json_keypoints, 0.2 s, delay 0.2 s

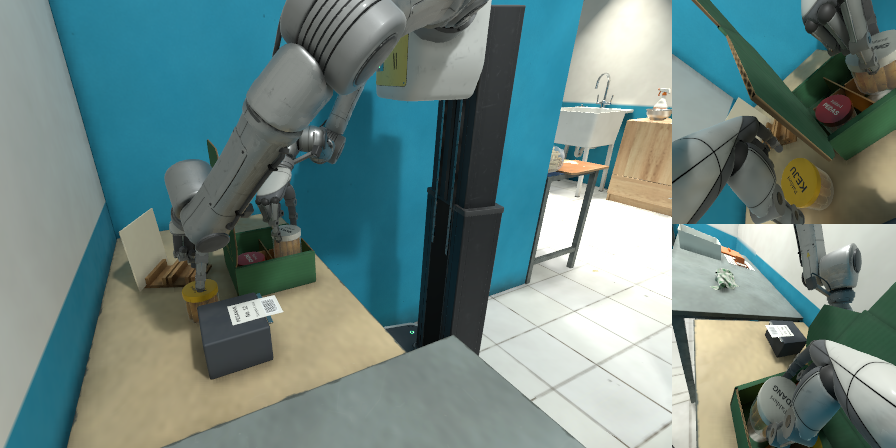R 416 122 130, -15 8 -99, 58 82 -2, 42, tips 12 10 134, 17 89 135, 7 48 68, -11 47 60. L 606 233 103, 12 2 -99, -30 96 -1, 58, tips 10 0 134, 16 -102 135, 7 -47 81, -11 -44 71. Base. Camera 454 915 467, -18 -91 -38, -98 21 -2
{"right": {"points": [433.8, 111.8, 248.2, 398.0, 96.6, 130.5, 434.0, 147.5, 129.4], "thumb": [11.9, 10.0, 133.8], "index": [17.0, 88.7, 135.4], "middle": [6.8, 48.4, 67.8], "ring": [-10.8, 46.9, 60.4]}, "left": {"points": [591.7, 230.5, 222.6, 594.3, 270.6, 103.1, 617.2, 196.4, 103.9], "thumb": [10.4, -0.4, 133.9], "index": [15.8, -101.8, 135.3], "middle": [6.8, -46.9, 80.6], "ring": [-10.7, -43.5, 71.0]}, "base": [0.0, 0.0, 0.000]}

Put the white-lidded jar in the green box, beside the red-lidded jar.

{"right": {"points": [433.6, 111.6, 204.9, 402.3, 102.6, 87.0, 429.7, 141.3, 86.3], "thumb": [11.0, 28.0, 131.8], "index": [17.3, 72.4, 133.3], "middle": [6.8, 48.2, 67.8]}, "left": {"points": [591.7, 230.5, 222.6, 594.2, 270.9, 103.1, 617.3, 196.3, 103.9], "thumb": [10.3, -0.1, 133.8], "index": [15.8, -102.0, 135.3], "middle": [6.8, -46.9, 80.7], "ring": [-10.7, -43.5, 71.1]}}
